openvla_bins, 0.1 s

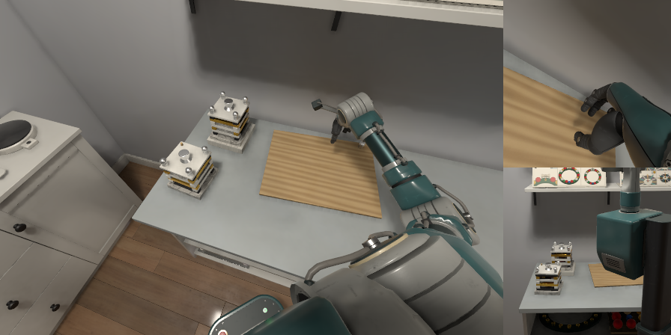R 308 -118 775, 1 60 80, 42 -73 54, 35, tips 15 22 124, 24 72 125, 6 72 125, -10 40 66, -21 39 60. Base. Head -26 54. Camera 672, 0 -59 -81

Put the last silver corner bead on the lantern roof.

147 127 134 129 136 138 94 128 128 128 128 128 128 128 128 128 128 128 128 128 128 128 128 128 128 128 128
